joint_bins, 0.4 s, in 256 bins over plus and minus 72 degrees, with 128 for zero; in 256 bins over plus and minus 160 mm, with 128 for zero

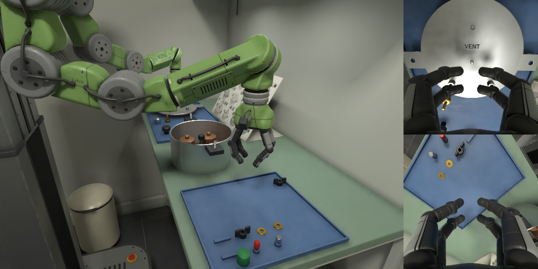R joints 13 -11 69 53 123 144 -25, 501 -290 146, 0 0 -100, -71 70 0, 24, tips 18 -20 146, 18 20 146, -18 20 146, -18 -20 147. L joints 39 19 36 42 139 120 -80, 487 522 68, -1 -1 -100, 100 -1 -1, 24, tips 18 20 131, 18 -20 131, -18 -20 131, -18 20 131. Torso joints 780. Base. Camera 205 -788 465, 28 87 -41, 95 -31 -1

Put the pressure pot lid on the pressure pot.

128 128 128 128 128 128 128 49 128 128 128 128 128 128 128 128 128 128 128 128 128 128 127 128 129 126 129 49 128 128 128 128 128 128 128 128 128 128 128 128 128 128 128 128
